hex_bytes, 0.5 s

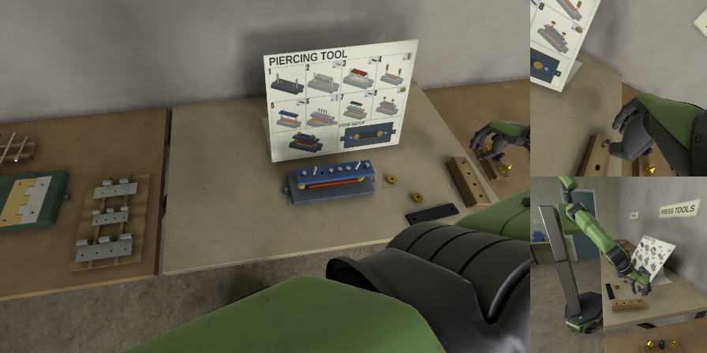R 622 575 431, -1 100 0, 15 0 99, 23, tips 15 28 124, 24 65 125, 6 66 125, -10 40 66. Base. Camera 675, 0 86 51, 100 0 0

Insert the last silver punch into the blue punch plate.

7FE7F0925800800800C3F800800800800800800800800800800800800800800800
